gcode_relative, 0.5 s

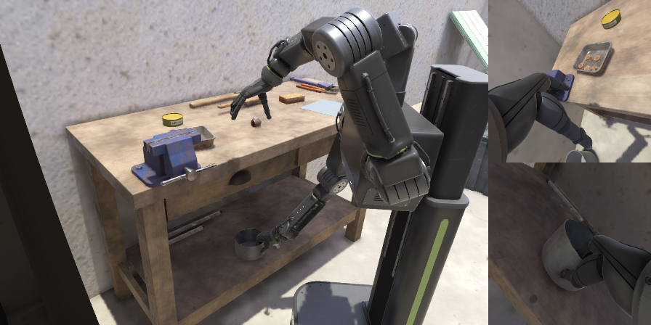R 364 -334 293, 13 -5 -99, 87 -47 14, 0, tips 14 34 103, 18 44 105, 2 41 103, -10 44 101, -22 50 91. L 405 -73 1026, 0 0 -100, -100 0 0, 81, tips 13 10 103, 18 -89 104, 3 -90 105, -11 -90 102, -24 -88 86. Camera 350 855 1342, 7 -89 -45, -100 -9 1

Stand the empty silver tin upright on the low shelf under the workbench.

T1 G91 G1 X-0.2 Y-0.7 Z-3.3
T1 M100 (thumb) -3.2 -11.6 10.5
T1 M100 (index) 1.1 4.8 5.1
T1 M100 (middle) -0.6 3.2 2.2
T1 M100 (ring) -0.7 1.6 0.9
T1 M100 (little) -1.2 -0.5 -0.2
